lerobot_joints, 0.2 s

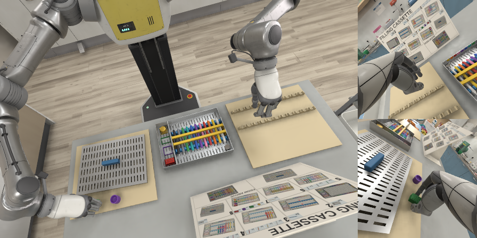R joints 67 52 -71 60 121 -59 -66, 744 -316 29, 0 0 -100, 27 96 0, 14, tips 15 29 134, 16 71 136, 7 47 80, -11 43 71. L joints 38 79 -45 129 47 -68 65, 593 342 152, 1 -1 -100, -100 1 -1, 15, tips 16 -35 135, 26 -66 136, 7 -67 136, -11 -44 71. Torso joints 753. Base. Camera 882 85 721, -50 -2 -87, 21 97 -15
{"right_j1.pos": 67.0, "right_j2.pos": 52.2, "right_j3.pos": -71.0, "right_j4.pos": 60.3, "right_j5.pos": 121.3, "right_j6.pos": -59.4, "right_j7.pos": -66.2, "right_grip.pos": 14, "right_thumb_x.pos": 15.0, "right_thumb_y.pos": 28.7, "right_thumb_z.pos": 134.1, "right_index_x.pos": 16.1, "right_index_y.pos": 71.0, "right_index_z.pos": 135.7, "right_middle_x.pos": 7.1, "right_middle_y.pos": 47.2, "right_middle_z.pos": 79.8, "right_ring_x.pos": -10.9, "right_ring_y.pos": 43.0, "right_ring_z.pos": 71.0, "left_j1.pos": 38.5, "left_j2.pos": 78.8, "left_j3.pos": -45.2, "left_j4.pos": 129.2, "left_j5.pos": 46.9, "left_j6.pos": -67.6, "left_j7.pos": 64.6, "left_grip.pos": 15, "left_thumb_x.pos": 16.0, "left_thumb_y.pos": -35.1, "left_thumb_z.pos": 134.5, "left_index_x.pos": 25.9, "left_index_y.pos": -66.4, "left_index_z.pos": 135.6, "left_middle_x.pos": 7.2, "left_middle_y.pos": -66.9, "left_middle_z.pos": 135.9, "left_ring_x.pos": -10.5, "left_ring_y.pos": -43.7, "left_ring_z.pos": 70.8, "t1.pos": 753.2, "forward.pos": 0.0, "left.pos": 0.0, "turn_left.pos": 0.0}

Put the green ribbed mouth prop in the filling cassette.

{"right_j1.pos": 67.0, "right_j2.pos": 52.2, "right_j3.pos": -71.0, "right_j4.pos": 60.3, "right_j5.pos": 121.2, "right_j6.pos": -59.4, "right_j7.pos": -66.2, "right_grip.pos": 8, "right_thumb_x.pos": 15.9, "right_thumb_y.pos": 32.6, "right_thumb_z.pos": 134.1, "right_index_x.pos": 17.1, "right_index_y.pos": 65.2, "right_index_z.pos": 135.7, "right_middle_x.pos": 7.1, "right_middle_y.pos": 47.3, "right_middle_z.pos": 80.0, "right_ring_x.pos": -11.0, "right_ring_y.pos": 43.7, "right_ring_z.pos": 70.5, "left_j1.pos": 38.5, "left_j2.pos": 78.8, "left_j3.pos": -45.2, "left_j4.pos": 129.1, "left_j5.pos": 46.9, "left_j6.pos": -67.6, "left_j7.pos": 64.6, "left_grip.pos": 15, "left_thumb_x.pos": 15.9, "left_thumb_y.pos": -34.6, "left_thumb_z.pos": 133.8, "left_index_x.pos": 25.9, "left_index_y.pos": -66.5, "left_index_z.pos": 135.6, "left_middle_x.pos": 7.2, "left_middle_y.pos": -67.0, "left_middle_z.pos": 135.8, "left_ring_x.pos": -10.5, "left_ring_y.pos": -43.8, "left_ring_z.pos": 70.6, "t1.pos": 753.3, "forward.pos": 0.0, "left.pos": 0.0, "turn_left.pos": 0.0}
